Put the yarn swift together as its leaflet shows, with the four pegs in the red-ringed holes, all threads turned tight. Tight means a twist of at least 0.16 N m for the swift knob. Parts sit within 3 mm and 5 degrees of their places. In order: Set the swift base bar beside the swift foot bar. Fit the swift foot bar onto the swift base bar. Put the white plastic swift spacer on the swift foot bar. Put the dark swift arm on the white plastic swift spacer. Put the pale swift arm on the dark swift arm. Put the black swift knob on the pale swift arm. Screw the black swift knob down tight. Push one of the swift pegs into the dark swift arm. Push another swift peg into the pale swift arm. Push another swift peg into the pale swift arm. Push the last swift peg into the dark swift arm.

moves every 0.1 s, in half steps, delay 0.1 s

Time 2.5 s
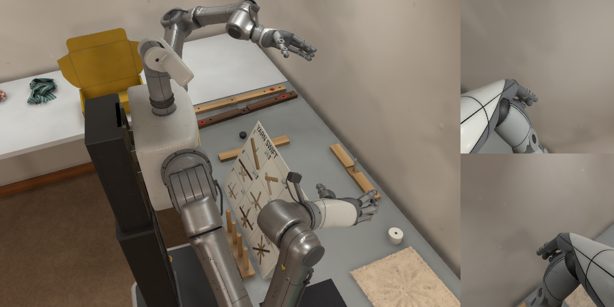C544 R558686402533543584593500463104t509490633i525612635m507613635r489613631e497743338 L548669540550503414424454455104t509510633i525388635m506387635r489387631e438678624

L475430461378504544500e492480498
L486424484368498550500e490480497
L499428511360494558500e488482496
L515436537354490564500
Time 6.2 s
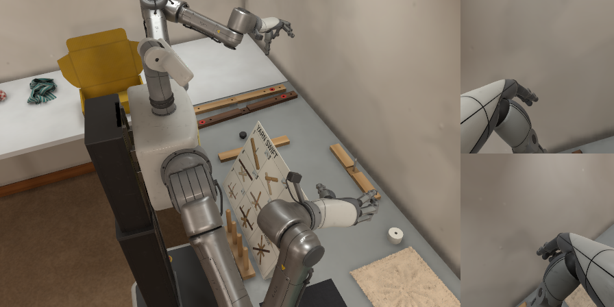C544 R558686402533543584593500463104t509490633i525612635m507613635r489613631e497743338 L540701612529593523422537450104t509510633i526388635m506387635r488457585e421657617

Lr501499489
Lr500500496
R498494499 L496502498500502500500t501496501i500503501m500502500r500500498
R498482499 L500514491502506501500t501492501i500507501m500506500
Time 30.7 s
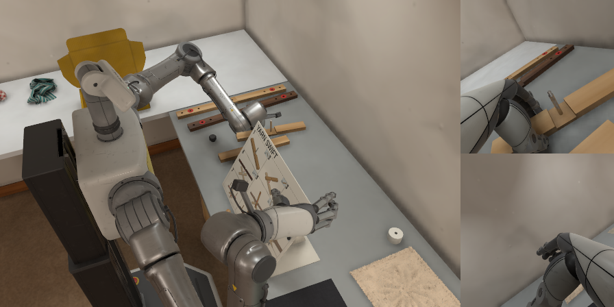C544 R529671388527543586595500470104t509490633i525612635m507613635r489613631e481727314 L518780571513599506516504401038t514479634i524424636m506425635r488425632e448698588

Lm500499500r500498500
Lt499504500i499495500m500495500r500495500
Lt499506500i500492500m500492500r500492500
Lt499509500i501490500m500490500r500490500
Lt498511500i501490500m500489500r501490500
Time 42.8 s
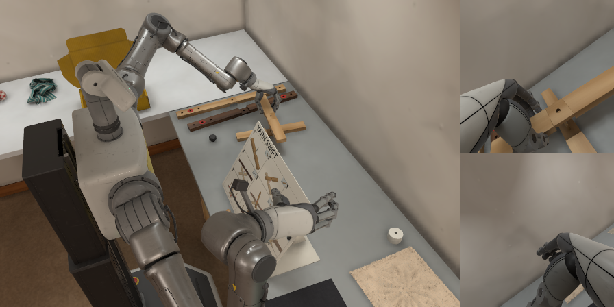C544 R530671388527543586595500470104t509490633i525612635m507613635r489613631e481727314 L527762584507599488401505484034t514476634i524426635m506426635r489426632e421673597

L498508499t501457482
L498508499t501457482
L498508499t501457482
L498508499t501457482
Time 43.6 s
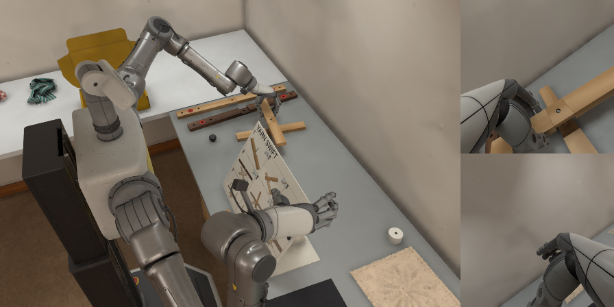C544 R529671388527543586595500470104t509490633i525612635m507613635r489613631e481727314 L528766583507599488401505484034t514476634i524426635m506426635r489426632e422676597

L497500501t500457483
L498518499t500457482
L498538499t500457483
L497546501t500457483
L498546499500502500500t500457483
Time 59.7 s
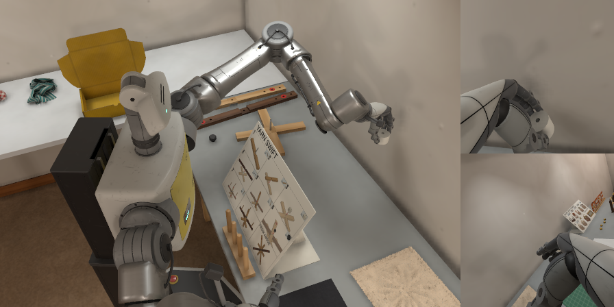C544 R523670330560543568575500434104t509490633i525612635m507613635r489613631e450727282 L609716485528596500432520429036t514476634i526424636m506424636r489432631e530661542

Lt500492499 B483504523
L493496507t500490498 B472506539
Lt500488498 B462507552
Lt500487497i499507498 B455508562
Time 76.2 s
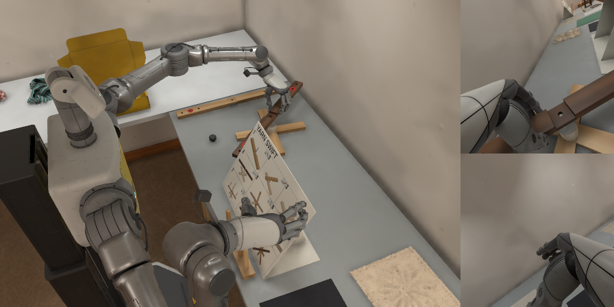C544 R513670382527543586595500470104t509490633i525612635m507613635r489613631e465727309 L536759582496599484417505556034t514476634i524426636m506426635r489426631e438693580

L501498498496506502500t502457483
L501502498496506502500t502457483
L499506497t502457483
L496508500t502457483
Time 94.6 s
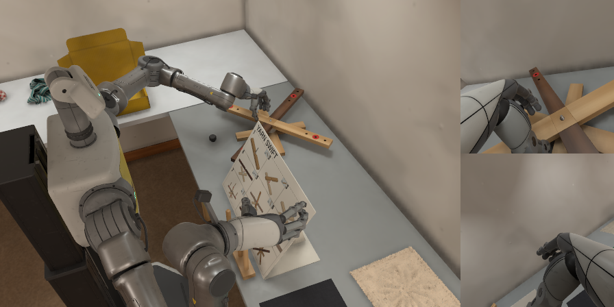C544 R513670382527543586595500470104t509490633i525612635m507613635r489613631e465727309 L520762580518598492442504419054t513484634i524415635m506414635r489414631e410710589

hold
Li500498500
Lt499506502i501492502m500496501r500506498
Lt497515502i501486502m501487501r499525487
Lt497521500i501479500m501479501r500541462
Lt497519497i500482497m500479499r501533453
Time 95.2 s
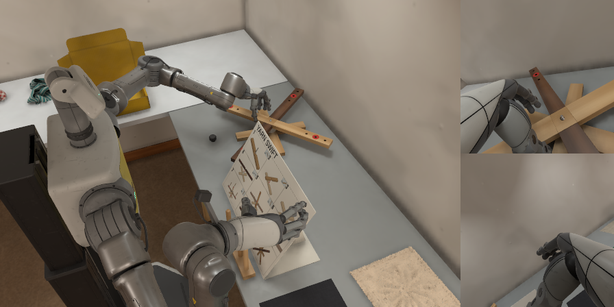C544 R513670382527543586595500470104t509490633i525612635m507613635r489613631e465727309 L520762580518598492442504419083t510499635i526399637m507401637r488443614e410710589

Lm500486499r502514458
Lt499505499i500496499m500494499
hold
Lr500500497
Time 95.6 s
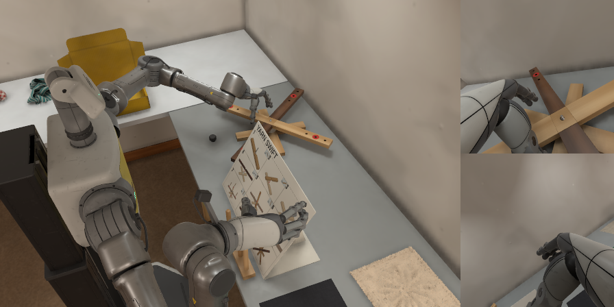C544 R513670382527543586595500470104t509490633i525612635m507613635r489613631e465727309 L520762580518598492442504419104t509511633i526387635m507388636r490457573e410710589

L498490499t501493501i500506501m500503500
L494478499500498500500t502490501i500510501m500507500
L472474493504492498500t502489500i500511500m500510500
L439482482509484493500t502490500i500510500m500510500
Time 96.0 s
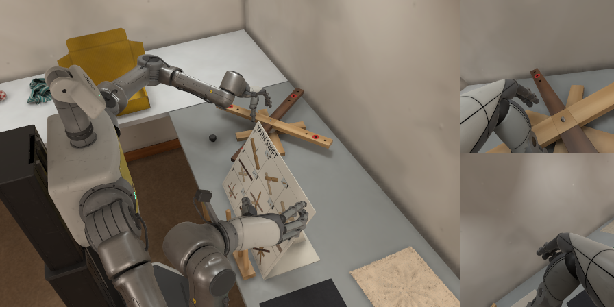C544 R513671382527543586595500470104t509490633i525612635m507613635r489613631e465727309 L518759579519598494444506417088t510500634i525398636m507394635r490457571e409708590

L415492475513478489500t502490500i500510500m500510500e455506508
L403502471515474490500t502490500i500510500m500510500e456512507
L400508469514472492500t501495500i500509500m500511500e464520502
L400512469511472493500t501496500i500503500m500505500e469524498
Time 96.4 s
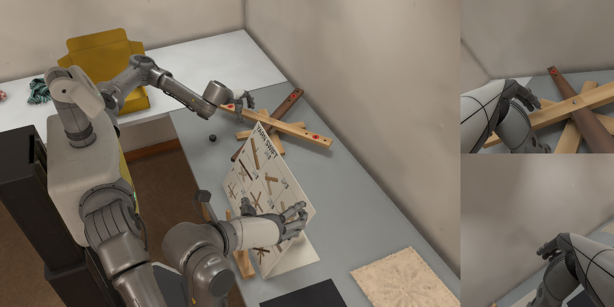C544 R513670382527543586595500470104t509490633i525612635m507613635r489613631e465727309 L499758574526596508461518410063t512489634i525411636m507408635r490457571e399711592

L403516471506472501500t501496500i500503500m500505500e476524497
L409522474497474512500t500495500i500502500e486520496
L418526477491476520500t501482498i499510499m500509498r500499498e492514498
L433528484486480524500t500499500i500501500m500501500r500500501e496506500
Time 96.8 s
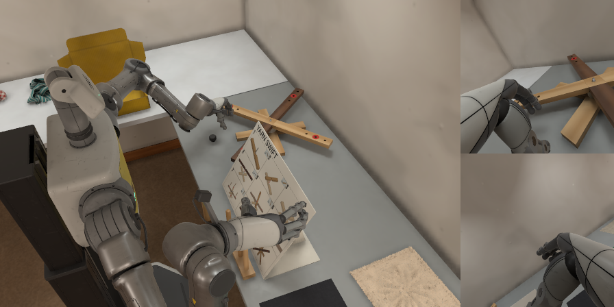C544 R513670382527543586595500470104t509490633i525612635m507613635r489613631e465727309 L480762569520597512478517404050t513481634i525416636m507414635r490457570e394714591

L443532487482484527500t499504500i500498500r500500501
L447536487482486527500i501495500
L458536489485488521500
L475534495491494511500
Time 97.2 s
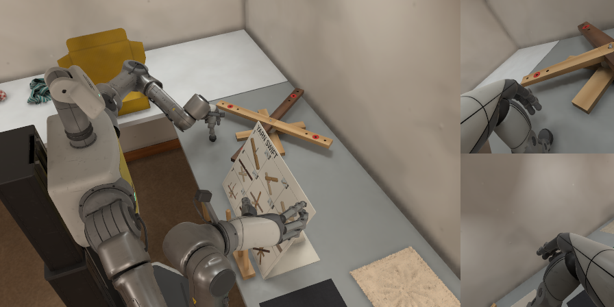C544 R513670382527543586595500470104t509490633i525612635m507613635r489613631e465727309 L468770566503600501487502401055t513485634i526414635m507413635r490457571e392716591

L489526498497498505500
hold
hold
hold
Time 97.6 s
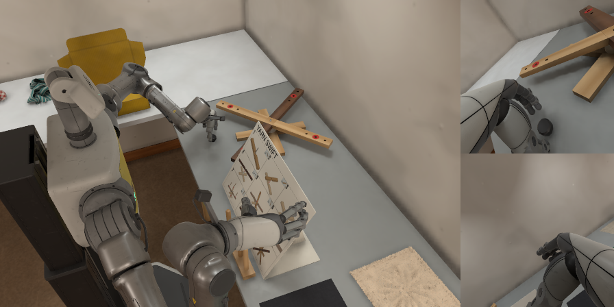C544 R513670382527543586595500470104t509490633i525612635m507613635r489613631e465727309 L467774565500600500488500401055t513485634i526413635m507413635r490457571e392718590

L499512502t500498500i500502500m500502500
L499524502t501494500i500505500m500505500
L500526500t501491501i500508500m500509500
L498518499t502490501i500510500m500510500
L497510501t502490500i500511500m500511500
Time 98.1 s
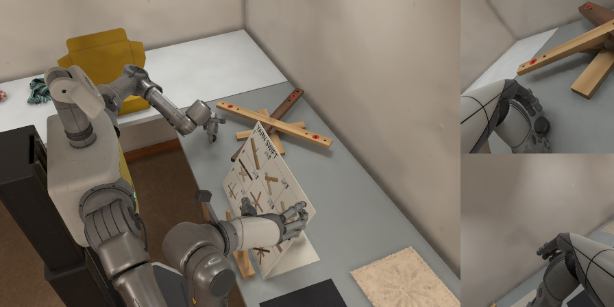C544 R513670382527543586595500470104t509490633i525612635m507613635r489613631e465727309 L468778565500600500488500401042t514478634i526420635m507420635r490457571e391720590

Lt502491500i500510500m500505500
Lt501496500i500505500m500505500
Lt500495498i499503499m500504498
Lt502478493i498510497m500512496r500500497
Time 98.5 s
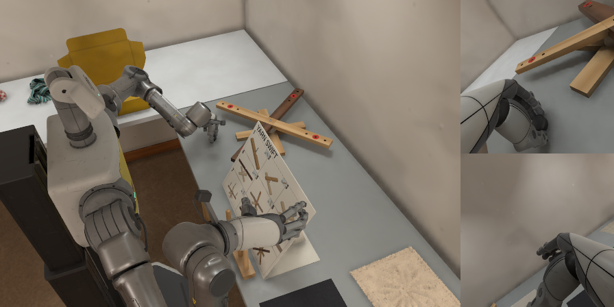C544 R513670382527543586595500470104t509490633i525612635m507613635r489613631e465727309 L467779566500600500488500401027t515471635i526429636m507428636r490457571e391720590

Lt504464485i497517494m499517492
Lt505460482i497520493m499519491r500500497
L498496499t505460482i497522492m499521491r500500497
L500484500t504461482r500500497
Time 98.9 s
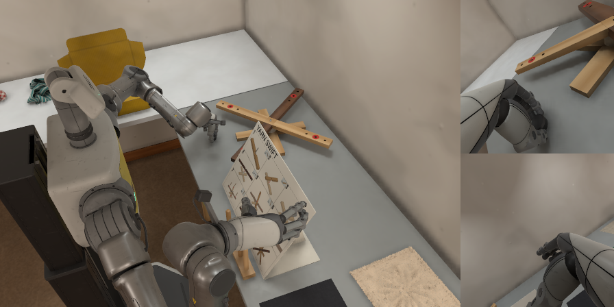C544 R513670382527543586595500470104t509490633i525612635m507613635r489613631e465727309 L467779566500600500488500401023t516468633i525429635m507429635r490457568e391720590

L504468500t504462483i497521492m499520491r500500497
L520446502t503466485i497519493m499518492r500500497e524472507
L539432505t503469488i498517494m499516493r500499497e543454509
L565440508499502502500t502472490i498515495m500515494r500499497e565438508
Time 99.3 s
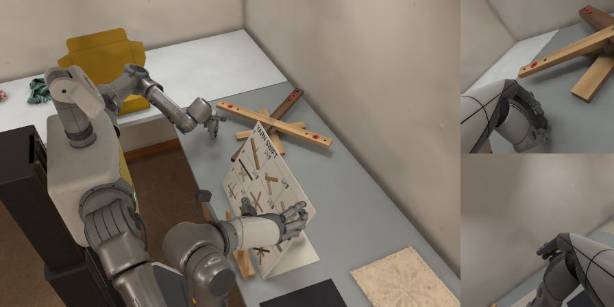C544 R513670382527543586595500470104t509490633i525612635m507613635r489613631e465727309 L469773566500600500488500401023t516468634i525430635m506429635r490457564e393717590

L584456511499504502500t502474491m500514495e577432504
L595466512t501476492i498513496m500513495r500499498e580448494
L598468511501504498500t501477492e576474485
L595474512t501477492i498512496m499512495r499498499e571496479
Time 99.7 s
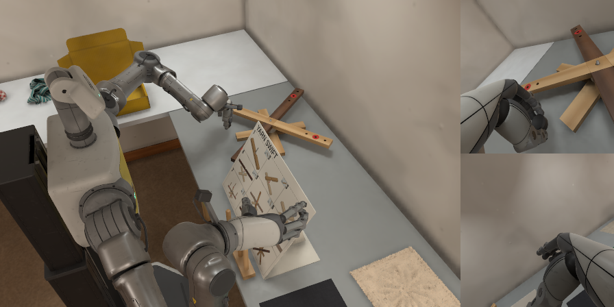C544 R513670382527543586595500470104t509490633i525612635m507613635r489613631e465727309 L489762568499600500486500401023t515469634i526430635m507429635r490455561e413704590

L598482511499504497500t501476492m499513495e571504475
L600488513499504497500t502473490i498514495m499514494e571508470
L600492513501504498500t502470489i498516495m499516494e574506465
L596496510501504498500t502469488m499516493e571504463
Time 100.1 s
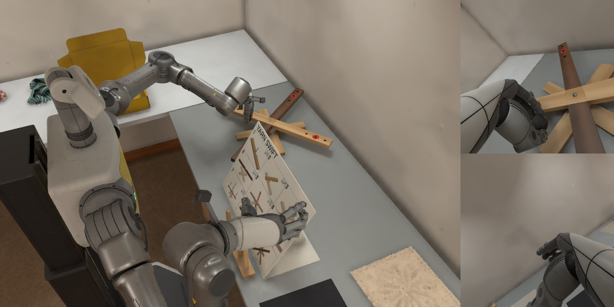C544 R513670382527543586595500470104t509490633i525612635m507613635r489613631e465726309 L511758571499600499483499401023t515469634i526430635m507429635r489453560e428704583

L587500510t502468488i497516495e565506462
L565500508502502497500t502469488e549504469
L541500506502502497500t502470489
L516500505t502470489m500515494
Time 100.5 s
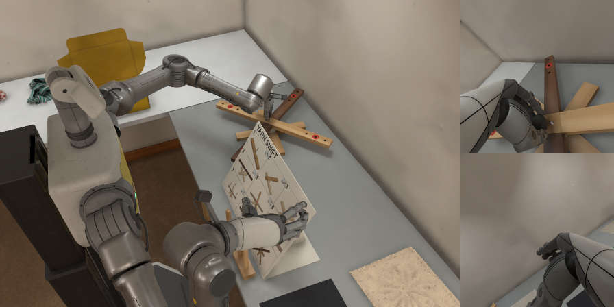C544 R513671382527543586595500470104t509490633i525612635m507613635r489613631e465727309 L527758572499600499482499402023t515469634i526430635m506430635r489453560e438704578

Lt502471489i498515495
L497500501t501471489m500514494
Lt501472490
Lt501472490
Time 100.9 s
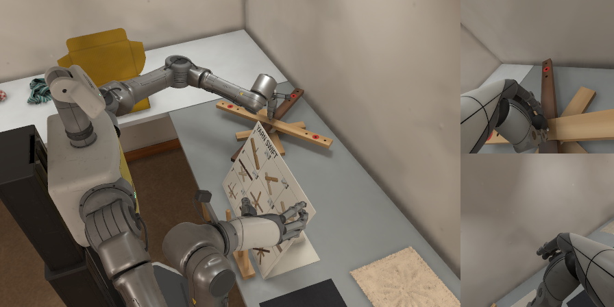C544 R513670382527543586595500470104t509490633i525612635m507613635r489613631e465727309 L530758573500600500481500402023t515469634i526430635m506430635r489453560e440705577

Lt501472490i498514496m500514495
L497500501t501472490
Lt501473490
Lt501474491
Lt500475492i498513496m499513495
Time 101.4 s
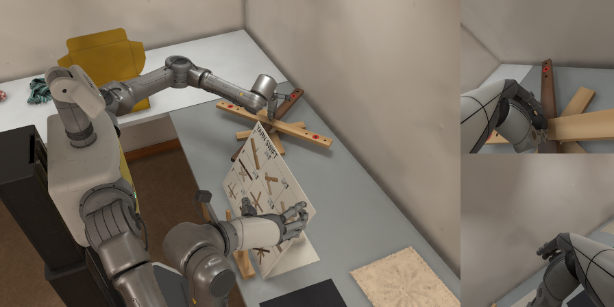C544 R513670382527543586595500470104t509490633i525612635m507613635r489613631e465727309 L530758573500600500481500402023t515469634i526430635m507430635r489453560e440705577

Lt500476492
Lt500476492i498512496m500512495
Lt500477492e504486500
Lt500477492e508464502
Lt500475492e510444503
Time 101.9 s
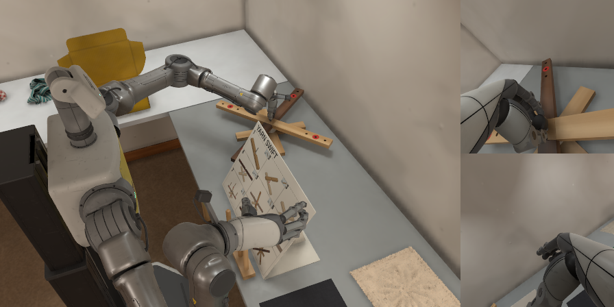C544 R513670382527543586595500470104t509490633i525612635m507613635r489613631e465727309 L530759573500600500481500402023t515470634i526430635m507430635r489453560e440701577

Lt501473491i498513496m499513495e508438502
Lt501472490e513440498
Lt501472490m499513494e515442495
Lt501473490
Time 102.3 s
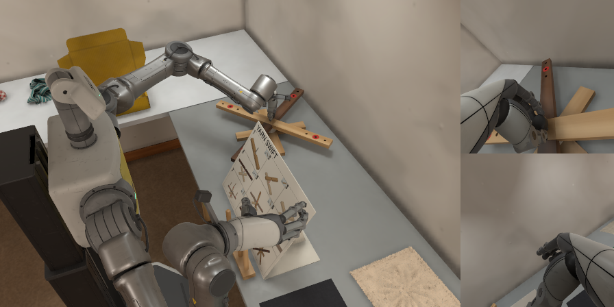C544 R513671382527543586595500470104t509490633i525612635m507613635r489613631e465726308 L530759573500600500481500402023t515469634i527430635m507430635r489453560e442688577

Lt501473491i497513496
Lt501472490
Lt501471490i497514496m500514495
Lt501471490
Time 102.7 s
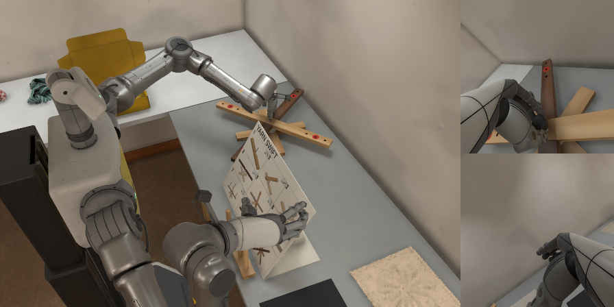C544 R513670382527543586595500470104t509490633i525612635m507613635r489613631e465726308 L530758573500600500481500402023t515469634i526430635m507430635r489453560e442687577

L497500501t501471490i498514495
L497504501t500473490m499514494
L496508500t500474491i498513495m499513494
L496510500t500475492i498513496m499513495
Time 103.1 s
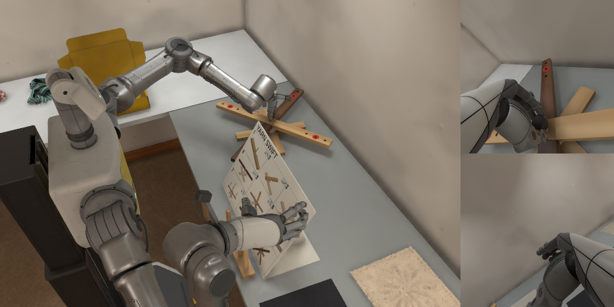C544 R513670382527543586595500470104t509490633i525612635m507613635r489613631e465726308 L529760573500600500481500402023t515469634i526430635m507430635r489453560e442688577

L497508501t500473491m499513495
L497506501t501471489i498514495m499514494
L497504501t501472489
Lt500472490
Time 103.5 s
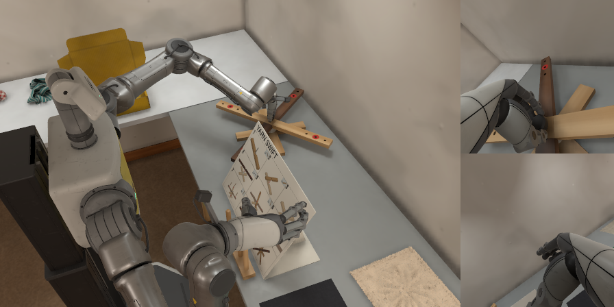C544 R513670382527543586595500470104t509490633i525612635m507613635r489613631e465726308 L529761573500600500481500402023t515469634i526430635m506430635r489453560e442688577

Lt501470489
Lt501468488i497515495m500515494
Lt501468488
L497498501498508499500t501469488
L497500501498542499500t501469488
L497500501500578500500t501470488m499514494e446488536
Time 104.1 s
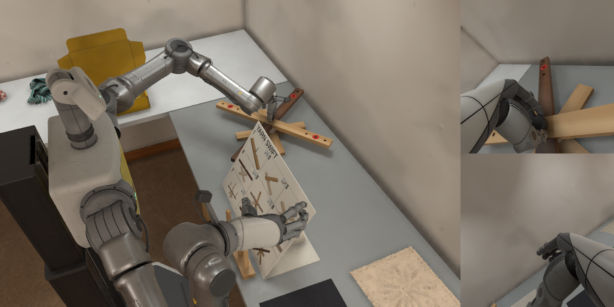C544 R513671382527542586595500470104t509490633i525612635m507613635r489613631e465727308 L529761573500600500469500405023t515470634i525430635m507430635r489453560e439688579

L496500502500598500500t501470489
L496500502498602499500t501470489
L496500502498602499500t501469488m499515494e439482529
L496500502498600499500t500469488
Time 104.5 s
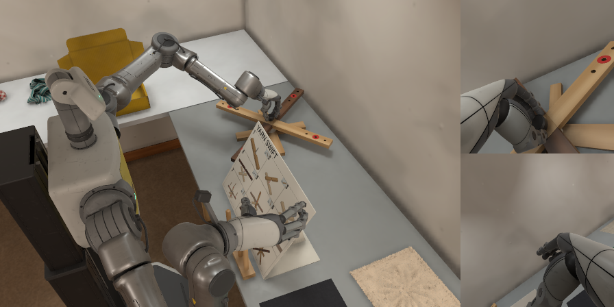C544 R513670382527542586595500470104t509490633i525612635m507613635r489613631e465727308 L529761573499600500413499450023t515470634i525430635m506430635r489453560e426684587

L496500502498590499500t500469488m500514494
L496500502497578498500t500470489e496462500
L496500502498570499500t500470489
L498500503498564499500t500470489
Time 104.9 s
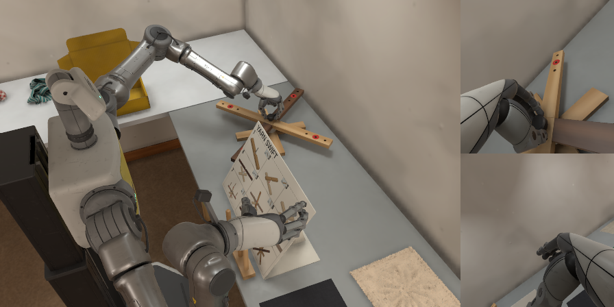C544 R513670382527543586595500470104t509490633i525612635m507613635r489613631e465726308 L529761573500600500400500509023t515470634i525430635m507430635r489453560e423677587

L498500503500560500500t500470489
L499500502500560500500t500470489e515544498
Re503500502 L499500502500572500500t500470489e518588497
L498500503497586501500t500471490i498514496
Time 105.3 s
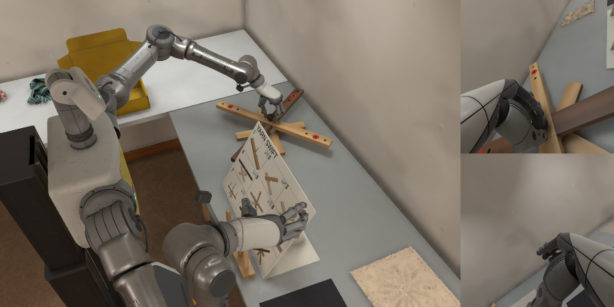C544 R513670382527542586595500470104t509490633i525612635m507613635r489613631e465727309 L529761573500600501416500554023t515470634i525430635m507430635r489453560e426684586

L498500503497596501500t500471490
L500500500499600502500t499471490m499514495
L498500499499572502500t499472490
L498500499497532501500t499473491m499513495
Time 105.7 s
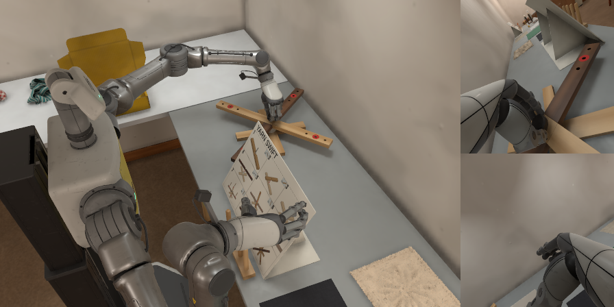C544 R513671382527543586595500470104t509490633i525612635m507613635r489613631e465727309 L529761573501600500464500593023t515469634i526430635m507430635r489453560e441695578

Lt499474491i498513496
Lt499475491
Lt498475491m500512495
L497498501502500501500t498474491m500513495
